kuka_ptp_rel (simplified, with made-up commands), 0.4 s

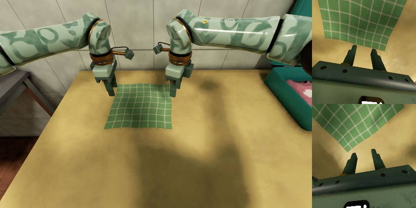R joints 113 16 -103 75 -109 100 -37, 584 -72 904, 0 -1 -100, 90 -44 0, 40. L joints 107 29 -96 78 -119 105 106, 600 168 895, 0 -1 -100, -100 0 0, 40. Torso joints 223. Base. Head 0 48. Camera 197 0 1254, 67 0 -74, 0 -100 0

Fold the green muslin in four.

R: PTP_REL {A1 -4.11, A2 -5.31, A3 -1.92, A4 -10.41, A5 1.20, A6 -3.85, A7 -19.35}
L: PTP_REL {A1 -3.45, A2 -1.82, A3 -0.43, A4 -6.07, A5 -0.32, A6 -3.40, A7 -2.53}
